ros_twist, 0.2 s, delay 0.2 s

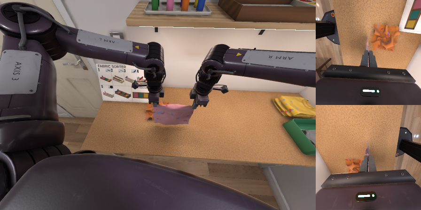R 499 -89 258, 0 0 -100, -98 -18 0, 2. L 459 123 257, 0 0 -100, 98 19 0, 2. Base. Camera 128 19 728, 57 15 -81, 26 -97 0

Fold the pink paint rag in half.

right_twist: {linear: {x: -0.001, y: -0.010, z: -0.037}, angular: {x: 0.00, y: 0.00, z: 0.00}}
right_gripper: {position: 0.000}
left_twist: {linear: {x: -0.006, y: 0.008, z: -0.035}, angular: {x: 0.00, y: 0.00, z: 0.00}}
left_gripper: {position: 0.000}
cmd_vel: {linear: {x: 0.000, y: 0.000}, angular: {z: 0.00}}
